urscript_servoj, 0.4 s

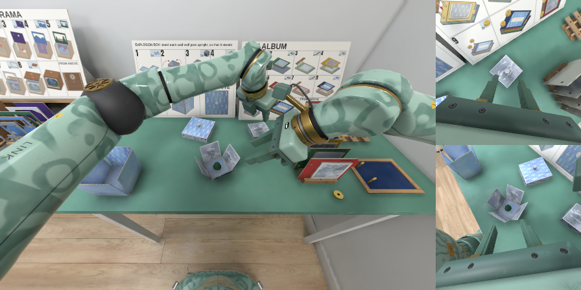R joints 97 56 -76 136 -115 73 -6, 423 -92 978, 23 57 -79, 93 -38 0, 50. L joints 103 -7 -85 61 -124 81 -3, 608 -148 950, 30 -35 -89, -74 -67 1, 42. Torso joints 231. Base. Head 0 49. Camera 192 -1 1262, 66 0 -75, 0 -100 0
servoj([1.6870, 0.9776, -1.3180, 2.3806, -2.0005, 1.2736, -0.1132]) # right
rq_move(140) # right
servoj([1.8020, -0.1136, -1.4840, 1.0560, -2.1609, 1.4173, -0.0450]) # left
rq_move(158) # left
set_torso([0.231])
set_base([0.000, 0.000, 0.0000])
set_head([-0.0022, 0.8485])

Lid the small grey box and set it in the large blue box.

servoj([1.6859, 0.9786, -1.3173, 2.3805, -1.9993, 1.2718, -0.1142]) # right
servoj([1.8023, -0.1434, -1.4875, 1.0062, -2.1629, 1.4091, -0.0539]) # left
set_base([0.000, 0.000, 0.0001])
set_head([-0.0045, 0.8486])
